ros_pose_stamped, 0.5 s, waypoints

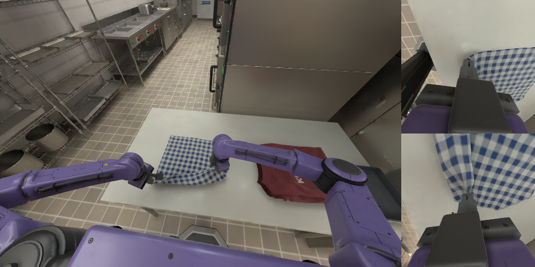R 433 -35 68, 4 0 -100, 92 38 4, 2. L 327 281 64, 13 0 -99, 96 -23 13, 2. Base. Head 8 50. Camera 127 11 691, 64 9 -77, 14 -99 0
right_pose: {position: {x: 0.4326, y: -0.0349, z: 0.0676}, orientation: {x: 0.556, y: 0.831, z: 0.013, w: 0.016}}
right_gripper: {position: 0.0023}
left_pose: {position: {x: 0.3272, y: 0.2814, z: 0.0637}, orientation: {x: 0.782, y: 0.619, z: 0.052, w: 0.042}}
left_gripper: {position: 0.0018}
base: {forward: 0.0000, left: 0.0000, turn_left: 0.000}
head: {pan: 0.139, tilt: 0.871}

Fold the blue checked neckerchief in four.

right_pose: {position: {x: 0.4305, y: -0.0401, z: 0.1542}, orientation: {x: 0.633, y: 0.772, z: 0.039, w: 0.047}}
right_gripper: {position: 0.0050}
left_pose: {position: {x: 0.3743, y: 0.2934, z: 0.1517}, orientation: {x: 0.782, y: 0.619, z: 0.056, w: 0.045}}
left_gripper: {position: 0.0000}
